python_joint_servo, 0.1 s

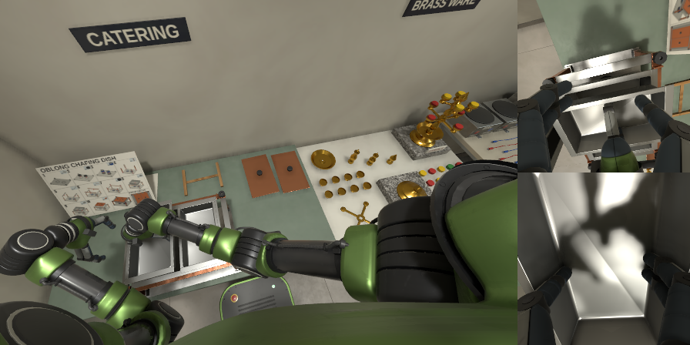R joints -57 30 63 24 -60 142, 390 325 229, 0 0 -100, 0 -100 0, 95, tips 0 -53 148, 12 60 147, -12 59 147. L joints 46 -1 123 37 -98 129, 392 441 325, 2 -1 -100, 95 -32 2, 84, tips 0 51 145, 12 -50 147, -12 -50 147. Torso joints 835. Base. Camera 100 -13 1026, 51 -14 -85, -25 -97 0
right.servo_j([-0.995, 0.526, 1.103, 0.410, -1.054, 2.470])
right.gripper.move(0.095)
right.move_thumb(0.000, -0.053, 0.148)
right.move_index(0.012, 0.060, 0.147)
right.move_middle(-0.012, 0.059, 0.147)
left.servo_j([0.795, -0.026, 2.148, 0.646, -1.718, 2.254])
left.gripper.move(0.084)
left.move_thumb(0.000, 0.051, 0.145)
left.move_index(0.012, -0.050, 0.147)
left.move_middle(-0.012, -0.050, 0.147)
torso.move(0.835)
base.move(0.000, 0.000, 0.000)

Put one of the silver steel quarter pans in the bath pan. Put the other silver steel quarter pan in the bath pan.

right.servo_j([-0.992, 0.526, 1.068, 0.427, -1.013, 2.446])
right.gripper.move(0.126)
right.move_thumb(0.000, -0.091, 0.133)
right.move_index(0.012, 0.090, 0.134)
right.move_middle(-0.012, 0.090, 0.134)
left.servo_j([0.796, -0.026, 2.147, 0.646, -1.717, 2.253])
left.move_thumb(0.000, 0.051, 0.146)
